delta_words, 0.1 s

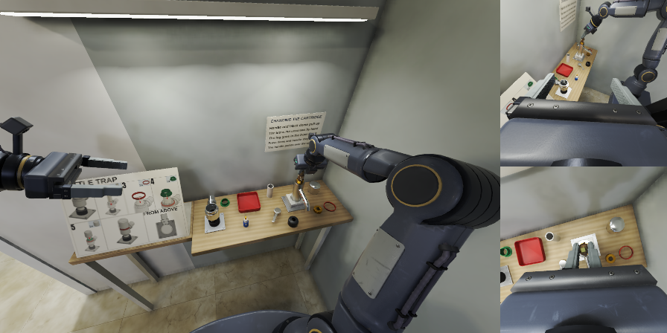R 230 471 564, -2 88 47, 100 0 4, 15. L -307 259 291, 82 43 39, 48 -12 -87, 110. Base. Camera 684, 0 62 79, 100 0 0

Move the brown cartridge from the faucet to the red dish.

R up 19 near 1 tipaway 0 close 15 L near 1 tipaway 0 B500500500
